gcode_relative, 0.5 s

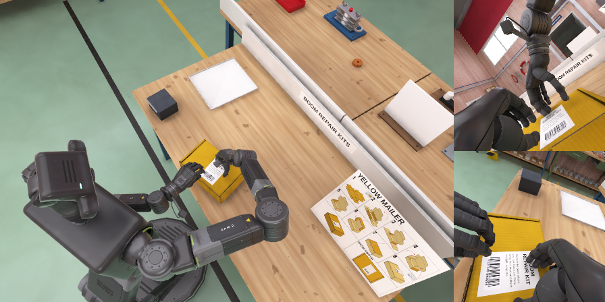R 453 -122 906, -28 4 -96, 57 81 -13, 59, tips 15 9 124, 21 84 126, 3 83 126, -13 91 122, -27 87 109. L 374 -66 919, 70 -9 -71, -70 12 -71, 14, tips 15 -33 124, 21 -61 126, 4 -62 126, -13 -62 122, -27 -64 109. Base. Camera 24 -417 2060, 39 25 -89, 55 -83 1

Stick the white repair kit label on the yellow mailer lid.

T1 G91 G1 X-14.8 Y2.1 Z6.7 A0.0 B0.0 C0.0 S60.1
T1 M100 (ring) 0.7 -6.4 -0.7
T2 G91 G1 X18.1 Y24.9 Z-6.0 A3.2 B24.5 C-1.2 S13.9
